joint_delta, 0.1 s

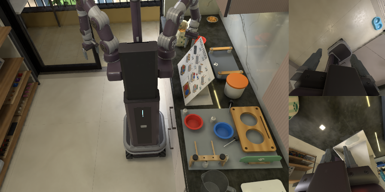R joints 40 29 27 96 -5 51 -5, 277 -391 113, -35 20 -91, -51 -86 0, 42. L joints 45 19 16 135 -1 10 -5, 239 369 120, 0 1 -100, 64 -77 0, 94. Torso joints 770. Base. Camera -1165 -21 1260, 64 0 -77, -4 -100 -4

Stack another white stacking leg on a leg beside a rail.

R418494509520478511480500 L500500500500502500497500 B500500500
